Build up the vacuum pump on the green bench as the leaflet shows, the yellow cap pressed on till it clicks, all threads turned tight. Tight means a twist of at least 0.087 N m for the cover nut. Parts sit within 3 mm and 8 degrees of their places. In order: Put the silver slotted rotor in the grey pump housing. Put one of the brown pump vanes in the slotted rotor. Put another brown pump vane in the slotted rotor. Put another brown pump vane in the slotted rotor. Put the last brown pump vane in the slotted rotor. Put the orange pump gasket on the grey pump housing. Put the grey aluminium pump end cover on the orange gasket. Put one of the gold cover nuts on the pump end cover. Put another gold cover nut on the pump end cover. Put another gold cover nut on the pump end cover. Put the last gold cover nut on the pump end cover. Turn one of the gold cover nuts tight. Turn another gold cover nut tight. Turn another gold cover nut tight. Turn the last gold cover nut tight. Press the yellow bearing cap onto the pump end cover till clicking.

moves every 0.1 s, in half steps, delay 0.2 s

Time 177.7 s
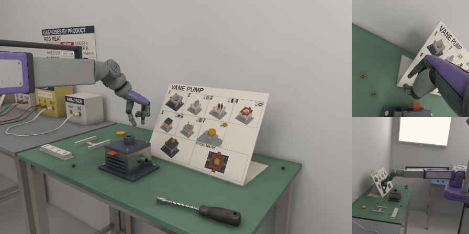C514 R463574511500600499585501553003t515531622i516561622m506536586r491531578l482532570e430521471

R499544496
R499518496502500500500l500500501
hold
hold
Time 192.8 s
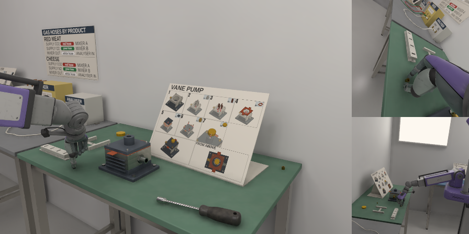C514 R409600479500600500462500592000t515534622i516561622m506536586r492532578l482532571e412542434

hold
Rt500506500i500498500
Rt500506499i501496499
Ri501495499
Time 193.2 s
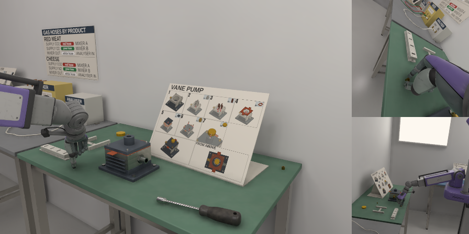C514 R409600479500600500462500592000t515538623i515564622m506536587r492532578l482532571e412542434

Rt500504498i500499500
Rt500508496i500496499m501499498r500499498l501500499
Rt501512495i501492498m501498496r500499496l502499496
Rt501511496m501498496
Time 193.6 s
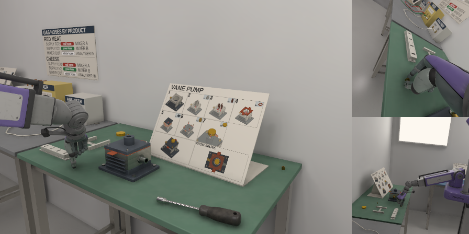C514 R409600479500600500462500592000t515539623i516562622m506537587r492532578l482532571e412542434

R500496500t500510497i501491498m500498496r500499496l502499496
R500488500i501492498m500498496r500499496l502500496
R500478498m500498496r500499496l501499496
R500468498m500498496r500499496l501499496
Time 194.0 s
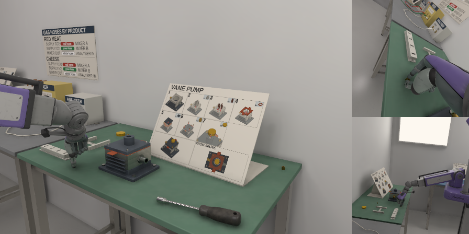C514 R409600479500600500462500592000t516540622i516561622m506536585r492530574l483531567e412542434

R500470498t501510496m500498496r500499496l501499496
Rm500498496r500499496l501500497
Rm500498496r500499496
R502498498m501499496r500499496l500501499
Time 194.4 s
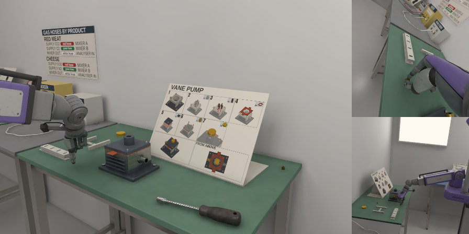C514 R408595480500600500462500592000t515540622i516561622m506535583r492529570l483530561e411538434

hold
Rm501499496r499500497l500501499
hold
R500484498500494500500t500509496m500499496r499501497l501501499
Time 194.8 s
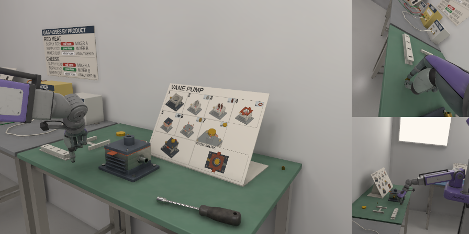C514 R409595479500600500462500592000t516541622i516561622m506535581r492528567l483530559e411537434

R500456498500484500500
R502422498500474500500m500499496
R504396497500464500500t500509497m500499496
R520388497500454500500
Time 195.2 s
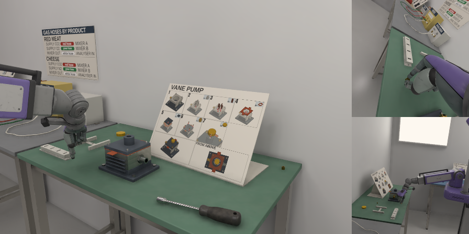C514 R408590479500600500456500590000t516541622i516561622m507534578r492529564l483531557e412535434

R546392497500446502500m500499496
R576418497500442502500m500499496
R603448497498444502500
R619478495498446500500m500499497
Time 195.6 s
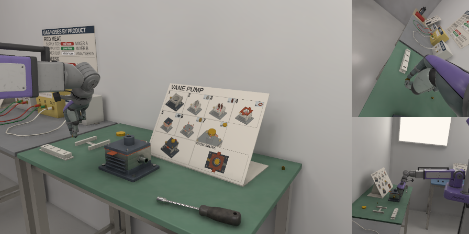C514 R413570479501600500431500572000t515541622i516561622m507534574r492529564l483531557e420519439

R627492496498448500500
R629498495500450500500
R629498495500450500500
R626498494500450500500
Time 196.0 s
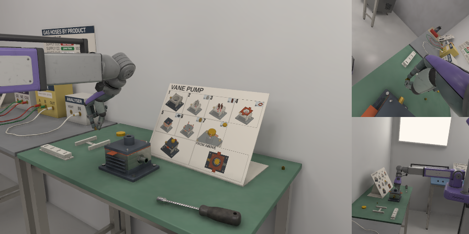C514 R435565479500600500410500544000t515541622i516561622m507533571r492529564l483531557e443514448

R626500494498450498500
R623506496498452498500
R617514495498456498500
R592530495500464500500
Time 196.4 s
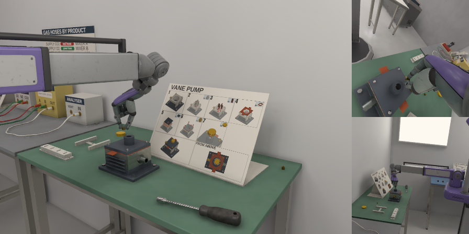C514 R459565478500600501401500513000t515541622i516561622m507533571r492529564l483531557e467514458

R556546496500478500500
R526544498
R508526497500496498500
hold
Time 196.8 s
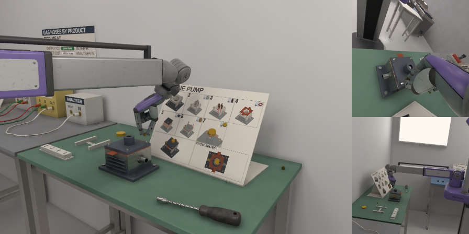C514 R474572477499600500400499493000t515541622i516561622m507533571r492529564l483531557e484519465

hold
Rt502509497
hold
R500502500
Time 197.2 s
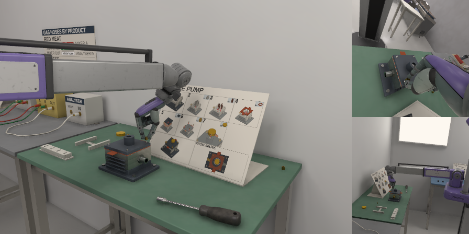C514 R475574477500600500400500491000t515541622i516561622m507533571r492529564l483531557e484522465

R500508500
R500510498
R500508498
hold
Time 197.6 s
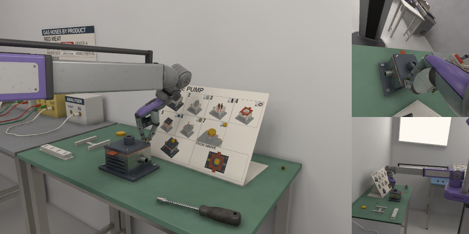C514 R475575478500600500400500491000t516541622i516561622m507533571r492529564l483531557e485522465

hold
hold
R499498496500546500500
R499498494500592500500
R501498492500624500500
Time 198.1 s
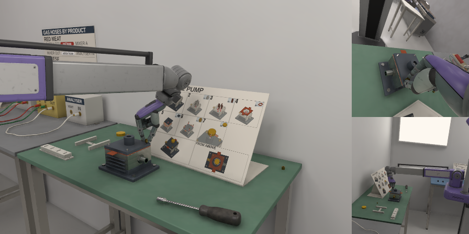C514 R475576478500600500400500491000t516541622i516562622m507533571r492529564l483531557e485523465

R499498494500626500500
R497498494502628500500
R497500494502628500500
R497500494502626500500
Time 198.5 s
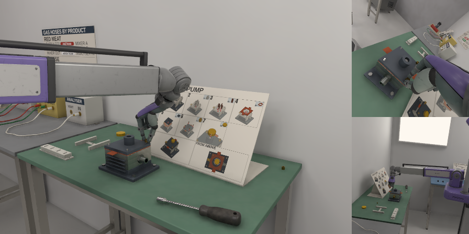C514 R475576477500600499417501556000t516541622i516562622m507533571r492529564l483531557e481523448

R495500495502626498500
R495498497502628498500
R495498497501626496500
R496498499502624498500
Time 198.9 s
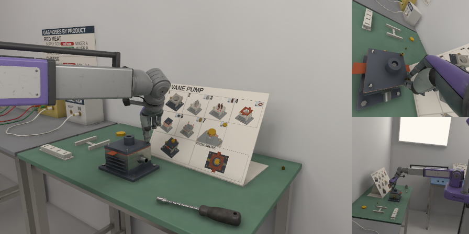C514 R474576476499600498485501599000t516541622i516561622m507533571r492529564l483531557e464523433

R494498501501622496500
R496498503499620496500
R496500503499620496500
R498500502500622498500
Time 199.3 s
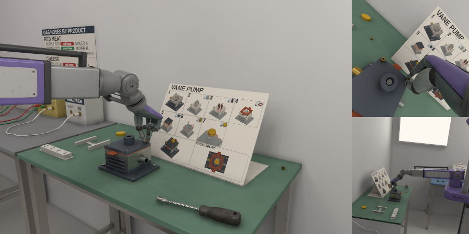C514 R474576476498600499562502578000t516541622i516561622m507533571r492529564l483531557e444523434

R498498502499626496500
R501498504498628498500
R503498504498628498500
R503498504498628498500
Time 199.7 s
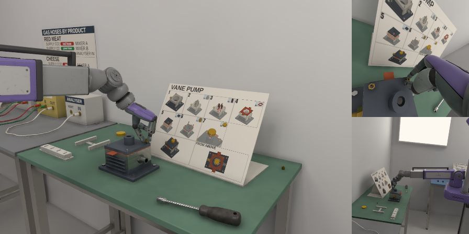C514 R473576477498600501599502511000t515541622i516561622m507533571r492529564l483531557e433523449

R502498502496628499500
R502500502496628501500
R504500501498626502500
R504498499506626501500
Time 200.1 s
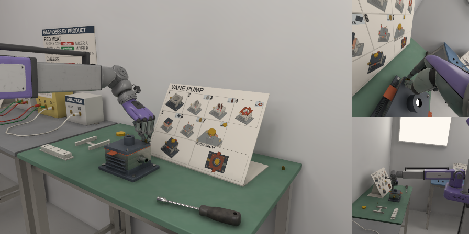C514 R473576478500600502575501434000t515541622i516561622m507533571r492529564l483531557e437523470

R503498495516624498500
R501498496516590496500
R501498496508546497500
hold
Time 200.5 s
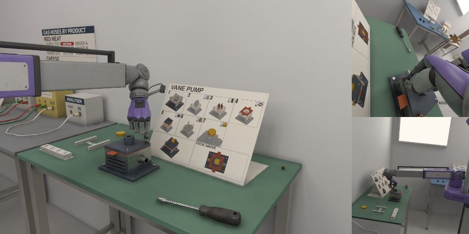C514 R474576478503600506502506400000t515541622i516562622m507533571r492529564l483531557e454522482

hold
hold
Rt502505498i501495499r500500499l501500500
R500498498500498502500t500501500i500499500r500500499l501500500
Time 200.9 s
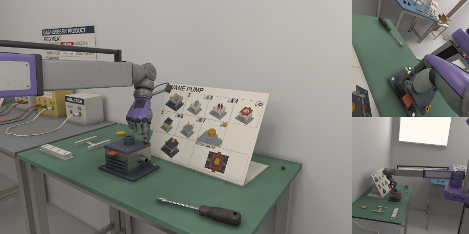C514 R474576478506599508482509402000t515541622i516561622m507533571r492529564l483531557e458522481

Rt500499500i500501500r499500500l500500501
R500498498500496500500r499500500l500500501
Rt500499500i500501500r499500500l500500501
R500498498500494500500t500499500i500501500r500500499l501500500
R500494498496480501500t500498500i500502500
